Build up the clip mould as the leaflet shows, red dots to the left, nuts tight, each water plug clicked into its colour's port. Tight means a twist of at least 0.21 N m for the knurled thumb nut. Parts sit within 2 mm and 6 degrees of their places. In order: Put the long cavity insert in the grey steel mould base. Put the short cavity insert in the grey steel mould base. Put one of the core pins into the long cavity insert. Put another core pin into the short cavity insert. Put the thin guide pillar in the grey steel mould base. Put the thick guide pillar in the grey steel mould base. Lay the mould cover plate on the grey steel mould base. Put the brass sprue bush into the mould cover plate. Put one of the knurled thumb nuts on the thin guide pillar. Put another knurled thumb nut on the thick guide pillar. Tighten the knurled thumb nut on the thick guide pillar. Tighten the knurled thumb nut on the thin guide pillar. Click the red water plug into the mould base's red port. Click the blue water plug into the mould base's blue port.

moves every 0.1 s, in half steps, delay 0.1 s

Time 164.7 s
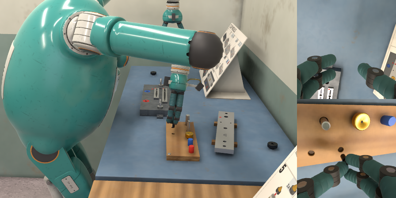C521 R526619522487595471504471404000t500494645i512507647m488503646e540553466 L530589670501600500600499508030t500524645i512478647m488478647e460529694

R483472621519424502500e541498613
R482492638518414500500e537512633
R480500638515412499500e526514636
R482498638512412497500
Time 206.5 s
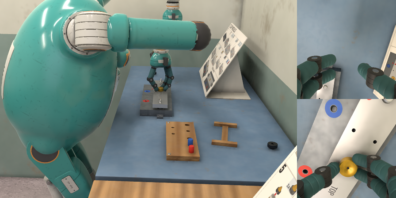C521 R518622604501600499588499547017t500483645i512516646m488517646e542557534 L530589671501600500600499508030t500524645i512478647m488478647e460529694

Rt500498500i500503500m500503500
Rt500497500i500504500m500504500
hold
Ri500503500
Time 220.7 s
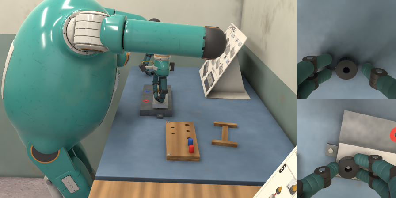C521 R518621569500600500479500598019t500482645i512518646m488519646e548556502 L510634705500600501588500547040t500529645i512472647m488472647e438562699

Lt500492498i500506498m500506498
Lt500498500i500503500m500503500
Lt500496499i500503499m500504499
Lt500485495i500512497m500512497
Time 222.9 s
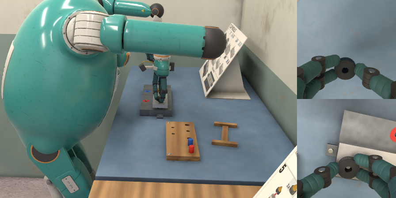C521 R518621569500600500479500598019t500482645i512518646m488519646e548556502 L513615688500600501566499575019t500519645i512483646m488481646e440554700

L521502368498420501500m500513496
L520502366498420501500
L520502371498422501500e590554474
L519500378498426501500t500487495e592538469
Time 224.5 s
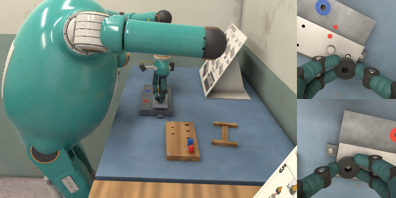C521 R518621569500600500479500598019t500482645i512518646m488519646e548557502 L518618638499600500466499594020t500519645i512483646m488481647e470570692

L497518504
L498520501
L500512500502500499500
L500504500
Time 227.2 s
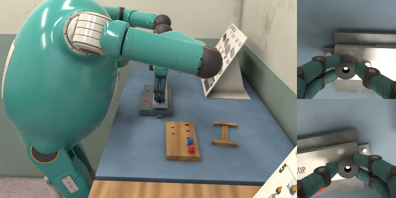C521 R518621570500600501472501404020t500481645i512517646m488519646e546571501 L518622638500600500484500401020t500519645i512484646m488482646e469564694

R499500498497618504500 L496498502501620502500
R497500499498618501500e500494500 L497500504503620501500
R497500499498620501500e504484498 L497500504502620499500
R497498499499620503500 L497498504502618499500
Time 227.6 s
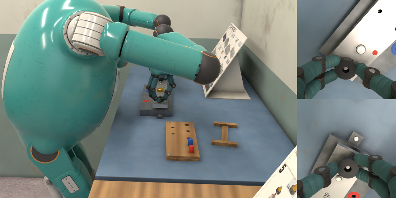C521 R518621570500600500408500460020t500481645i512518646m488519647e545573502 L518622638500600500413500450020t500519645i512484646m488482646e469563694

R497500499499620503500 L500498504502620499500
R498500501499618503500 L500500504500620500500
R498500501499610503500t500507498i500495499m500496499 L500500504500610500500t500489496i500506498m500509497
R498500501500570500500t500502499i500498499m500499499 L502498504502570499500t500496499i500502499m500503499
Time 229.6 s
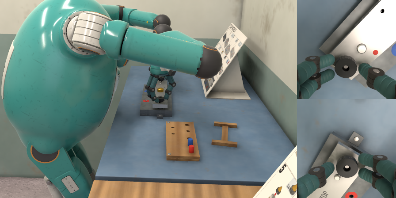C521 R518621570500600500422500437033t500474646i512524646m488524647e546570502 L517621638500600501429500429032t500525645i512476646m488476646e469563694

R500500500502380499500 L502500499497380499500
R499500498501378497500 L500500500498380501500
R500500500501380497500 L500500500498380501500
R498500501501380497500 L500500500500378500500
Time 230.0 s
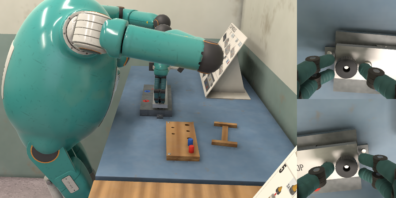C521 R518621570500600500488500401033t500474646i512524646m488524647e547566502 L518622638500600500499500400032t500525645i512476646m488476646e468564694

R500500500502380499500 L500500500500378500500
R500498500502378499500 L501500502500380500500
R499500498501378497500 L501500502500380500500e500504500
R499500498501380497500 L501500502500380500500
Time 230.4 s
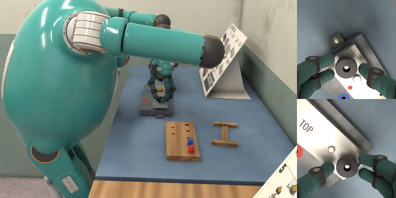C521 R518621570500600500577500436033t500474646i512524646m488524647e548562502 L518621638500600500584500446032t500525645i512476646m488476646e468567693

R500500500502380499500 L500500500498378501500
R500500500500380500500 L500500500498378501500
R499500498499378498500 L500500500500380500500
R500500500501378497500 L500500500500380500500
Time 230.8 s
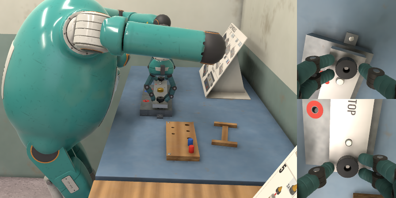C521 R518621570500600500598500519033t500474646i512524646m488524647e548560502 L518621639500600500595500531032t500525645i512476646m488476646e468568693

R502500499502380499500 L498500501500380500500
R502500499502380499500 L498500501500380500500e498504501
R502500499501380497500 L500500500498378501500
R500500500501380497500 L500500500498378501500
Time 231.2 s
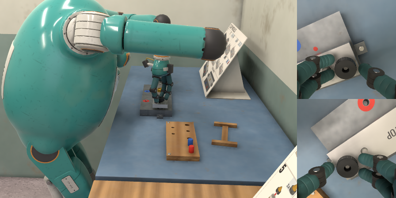C521 R518621570500600500547500588033t500474646i512524646m488524647e548557502 L518621639500600501536499593032t500525645i512476646m488476646e468570693

R500500500502388499500 L498500501500388500500
R500500500500428500500 L498500501500430500500
R500500500500472500500 L500500500500474500500
R500500500
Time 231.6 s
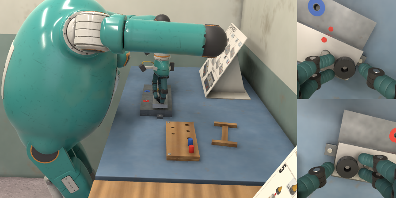C521 R518621570500600500475500597033t500474646i512524646m488524647e549555502 L517621639500600501463500593032t500525645i512476646m488476646e467572693

L500500500500500500500
hold
hold
Rt500505500i500496500m500495500 Lt500495500i500504500m500505500
hold
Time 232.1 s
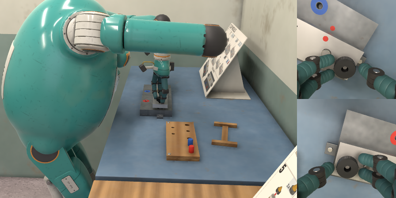C521 R518621570500600500472500596033t500474646i512524646m488524647e549555502 L517621639500600501462500592032t500525645i512476646m488476646e467572693

R500498500t500505500i500496500m500495500 Li500504500m500505500
Rt500504500i500496500m500496500 Lt500496500i500504500m500504500
Rt500505498i500497499m500496498 Lt500498500i500501500m500502500
Rt500513495i500492497m500489496 L500500500t500492497i500505498m500506497
Rt500519491i500487495m500485494 Lt500487495i500509497m500511496
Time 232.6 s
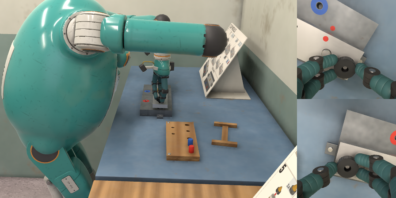C521 R518621570500600500473500596021t500481645i512518646m488520646e549555502 L517621639500600501462500592022t500519645i512480646m488480647e467572693

Rt500517493i500490496m500486495 Lt500488495
Rt500511496i500494498m500489497 Lt500488496i500509498m500511497
hold
R500500500500526500500e501494502 L500500500500526500500m500510497
R500500500498574501500m500490497 L500500500500572500500t500489496i500508497m500509497
R500500500498608501500 L500500500500608500500t500490496i500507497
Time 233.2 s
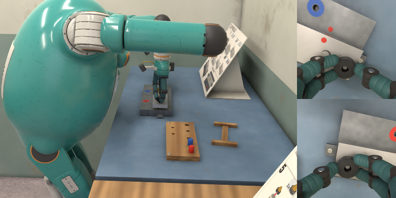C521 R518621570500600501480499598020t500481645i512517645m488519647e549555502 L518621639500600500468500595019t500518645i512482646m488482646e467572693

R500500500498618501500 L502500499500620500500i500506498m500508498
R500500500499620503500 L501500497500620500500i500507498m500509497
R500500500499622503500t500513495i500493498m500488496 L499500498502620499500t500488496i500508498m500510497
R500500500498622501500t500514495i500492498m500487496 L499500498502620499500t500487495
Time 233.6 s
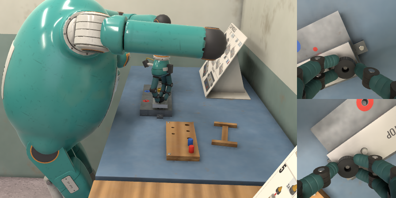C521 R518621570500600500567500574020t500481645i512517645m488519647e549557502 L518622639500600500557500582020t500519645i512482646m488482646e468570693

R500500500498622501500t500515494e498506501 L499500498500622500500
R500500500499620503500 L499500498500622500500t500488495m500509497
R502500499499622503500 L499500498502622499500
R502500499498622501500t500514495m500488496 L499500498502620499500
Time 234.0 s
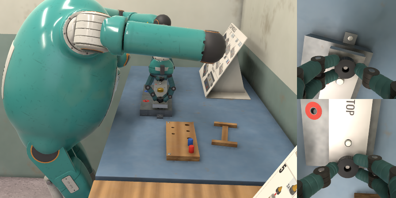C521 R518621570500600500600500506020t500481645i512517646m488519646e548559502 L518622639500600500598500518019t500519645i512483646m488482646e468568693

R502500499498620501500 L497500499500620500500t500488496i500506498m500508498
R499500498499620503500t500514495i500494498m500489496 L497500499500620500500
R499500498499622503500t500513495 L497500499502622499500
R499500498498622501500i500495498m500490496 L498500501502622499500
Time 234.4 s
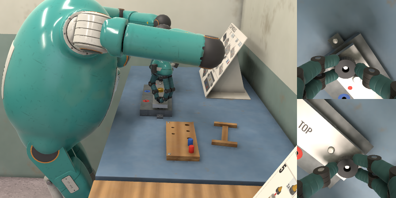C521 R518621570500600500559500419020t500480645i512516646m488518646e548563502 L518622638500600500568500427020t500519645i512482646m488482646e469566693

R500500500498620501500m500490497e499510498 L498500501500620500500t500489496m500507497
R499500498499620503500 L498500501500620500500i500505498
R499500498499622503500 L498500501502620499500m500507498
R499500498499622503500i500495499 L498500501502620499500
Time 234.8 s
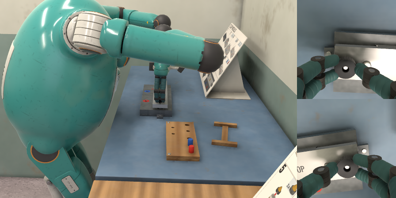C521 R518621570500600500474500403020t500480645i512517645m488518646e547566502 L518622638500600500487500401020t500519645i512482646m488482646e469564694

R499500498498620501500 L499500503502622499500
R499500498498620501500 L499500503502622499500t500488496i500507498m500508498
R500500500499620503500 L499500503500620500500
R500500500499620503500e497516499 L499500503500620500500e501486502
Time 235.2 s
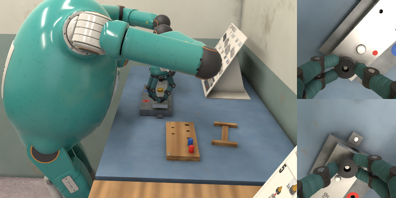C521 R518621570500600500414500449020t500481645i512517646m488519647e546571502 L517622638500600500421500439020t500519645i512482646m488482646e469563694

R499500498498622501500 L501500502502620499500
R499498498498622501500 L501500502502620499500t500490496i500506498m500508497
R500500500499622503500 L501500502500622500500
R500500500501594502500t500506498i500497499m500495498 L501500502500594500500t500495498i500503499m500504499
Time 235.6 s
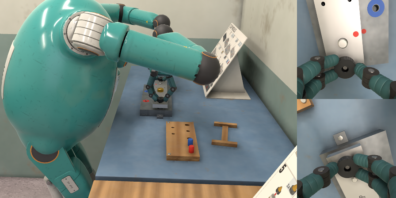C521 R518621570500600500411500545020t500481645i512517646m488519647e545575501 L517622638500600500406500533020t500518645i512482646m488482647e469561694

R500498500500546500500t500499500i500499500m500499500 L503500501500546500500t500499500i500501500m500500501
Rt500498500i500501500m500501500 L502500499500514500500t500501500i500499500m500498500
Rt500497500i500503500m500502500 L500500500t500502500i500497500m500497500
R500500500500500500500t500497500i500504500m500504500 Lt500503500i500496500m500496500
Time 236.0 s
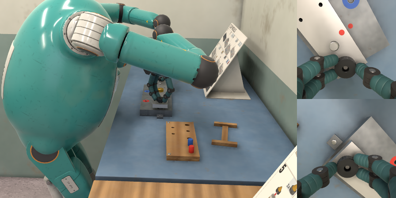C521 R518621570500600500429500571024t500479645i512518646m488521647e544577501 L517622639500600500421500562023t500521646i512481646m488480647e469560694

Rt500497500i500504500 Lt500504500i500495500m500495500
R500500500i500503500 Lt500504500i500497500
Rt500498500i500503500
hold
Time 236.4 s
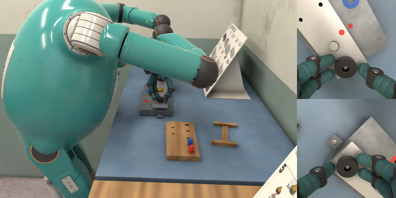C521 R518621570500600500429500571031t500475645i512523646m488524647e544577501 L517622639500600500421500561032t500525646i512476646m488475647e469560694

hold
R500500500500474500500 L500500500500474500500
R500500500501426497500 L500500500500426500500
R501500502501392497500 L500500500500392500500
R501500502501382497500 L499500498500382500500m500501500
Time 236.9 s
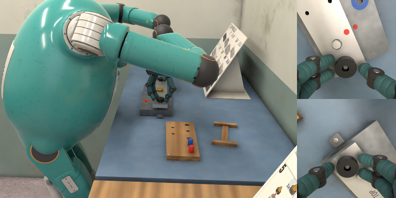C521 R518621570500600500414500552033t500475645i512524646m488524647e545576501 L517622639500600500408500540033t500526646i512476646m488475647e469561694

R501500502502380499500 L501500497500380500500e502502499
R500500500500380500500 L502500499498378501500
R500500500501380497500 L502500499500378500500
R498500501501380497500 L500500500500380500500
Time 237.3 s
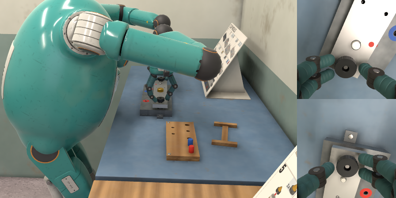C521 R518621570500600500406500467033t500475645i512524646m488524647e546571501 L517622638500600500411500455032t500526645i512476646m488476647e469562694

R498500501501378497500 L500500500499380498500
R500500500502378499500 L500500500499378498500
R500500500502380499500 L500500500498380501500
R500500500501380497500 L502500499498380501500
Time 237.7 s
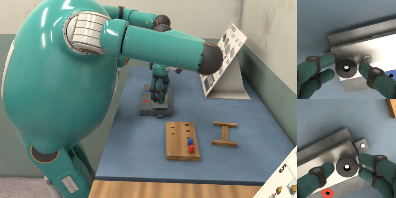C521 R518621570500600500456500410033t500475645i512524646m488524647e547567502 L518622638500600500468501405032t500525645i512476646m488476647e468564694

R498500501501378497500 L502500499500380500500e502504499
R497500499501378497500 L500500500500378500500
R499500498502380499500 L501500502500378500500
R499500498500380500500 L500500500498380501500
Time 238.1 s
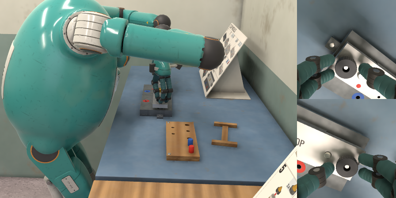C521 R518621570500600500552500414033t500475645i512524646m488524647e548563502 L518622638500600500562500422032t500525645i512476646m488476647e469565694

R500500500501380497500 L500500500498380501500
R500500500501380497500 L499500503500378500500
R499500498501380497500 L501500502500380500500
R499500498500378500500 L500500500500380500500e500504500
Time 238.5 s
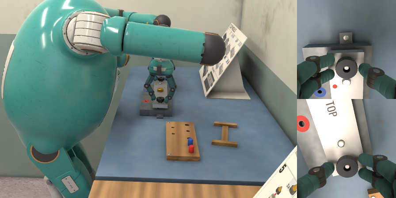C521 R518621570500600500599500486033t500475645i512524646m488524647e548560502 L518622639500600500600500499032t500525645i512476646m488476647e468568693

R502500499500378500500 L500502500498378501500
R502500499502380499500 L501500502498380501500
R502500499501380497500 L498500501500380500500
R500500500501380497500 L498500501500380500500
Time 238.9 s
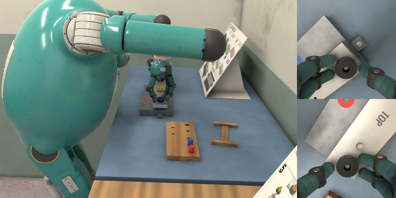C521 R518621570500600500573500568033t500475645i512524646m488524647e548558502 L518622639500600500564500577032t500525645i512476646m488476647e468569693

R500498500502378499500 L498500501500378500500
R500500500502378499500 L500500500498378501500
R502500499500406500500 L499500498498406501500
R500500500500454500500 L500500500500454500500
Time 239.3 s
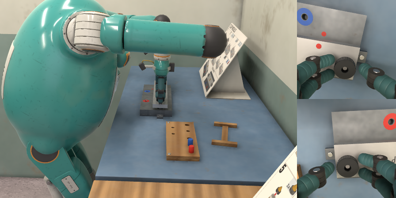C521 R518621570500600500493500600033t500475645i512524646m488524647e548555502 L518622639500600500480500598032t500526645i512476646m488476647e467572693

hold
L500500500500498500500
hold
hold
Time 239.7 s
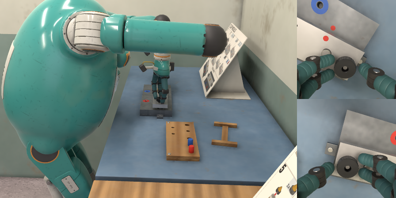C521 R518621570500600500473500596033t500475645i512524646m488524647e549555502 L518622639500600500460500592032t500526645i512476646m488476647e467573692

Rt500504500i500497500m500494499 Lt500496500i500504500m500505500
Rt500505500i500496500 Lt500495500m500506500
Rt500505500i500496500m500494499 Lt500495500i500504500m500506500
Rt500504500i500496500m500497500 Lt500496500i500504500
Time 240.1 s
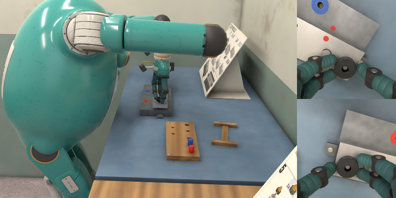C521 R518621570500600500473500596026t500478645i512521646m488520647e549555502 L518622639500600500460500592025t500522645i512479646m488480647e467573692

Rt500501500i500501500m500499500 Lt500495498i500503499m500505498
Rt500510496i500494498m500492497 Lt500490496i500507498m500509497
Rt500519492i500487496m500485495 Lt500488495i500508497m500510496
Rt500521491i500485495m500484494 Lt500489496
R500500500500508500500m500484494 L499500498500508500500t500488496i500509497m500510497
R500500500500548500500t500514494i500491497m500489496e501496502 L499500498500550500500
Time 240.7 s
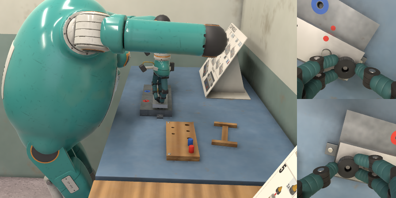C521 R518621570500600500474500597020t500481645i512518646m488518646e549555502 L518622639500600500461500592021t500519645i512481646m488482646e467573692

R500500500498592501500t500512496i500493498m500490497 L500500500500594500500i500510497
R500500500498616501500 L500500500500616500500t500486495m500511496
R500500500498620501500t500512496i500493498 L500500500502620499500t500484494i500511497m500512496
R500500500498620501500 L499500498502620499500t500485494
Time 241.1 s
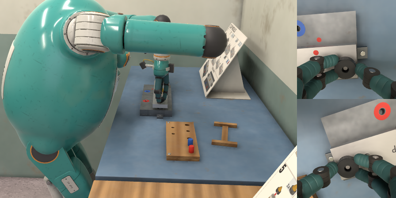C521 R518621570500600500529500596021t500480645i512518646m488518646e549556502 L518622639500600500516500599020t500519645i512481646m488483646e468572693

R500500500499622503500t500514494i500492497m500489496 L499500498501622502500
R500500500501622502500t500515494i500491497m500488496 L499500498501622502500e503482501
R502500499498622501500t500516494i500490497m500487496 L499500498502622499500t500486495i500510497m500510497
R502500499498622501500 L499500498502622499500
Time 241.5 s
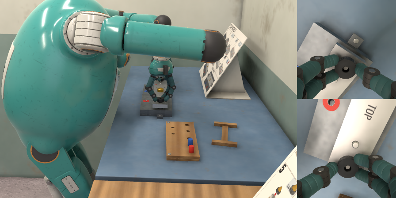C521 R518621570500600501596500528021t500480645i512518646m488518646e548559502 L518622639500600500592500540020t500519645i512482646m488483646e468569693

R502500499498620501500 L497500499500620500500
R502500499499620503500e500510500 L497500499500620500500t500487495i500508497m500509497
R501500497499622503500t500515494i500492497m500489496 L497500499500622500500m500508497
R501500497499620503500 L497500499500620500500t500488495
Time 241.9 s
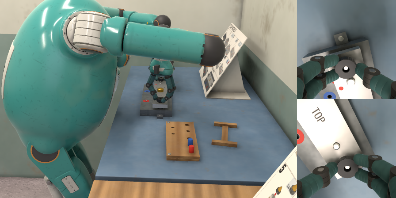C521 R518621570500600500582500443020t500480645i512517646m488518646e548562502 L518622638500600500589500454020t500520645i512482646m488483646e468566693

R499500498498620501500 L497500499502620499500t500488496
R499500498498622501500 L497500499502622499500
R499500498499622503500 L498500501500622500500
R499500498499620503500 L498500501500622500500t500487495
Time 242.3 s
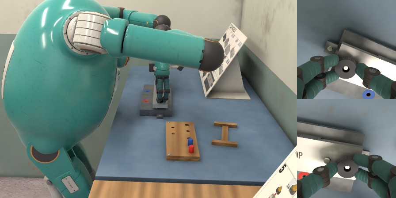C521 R518621570501600500518500402021t500480645i512517646m488518646e547565502 L518622638500600501531500405020t500520645i512482646m488483646e469565694

R499500498499620503500e496514497 L498500501502620499500
R499500498499620503500 L498500501502620499500
R499500498499622503500 L498500501500622500500
R499500498499622503500 L498500501500622500500
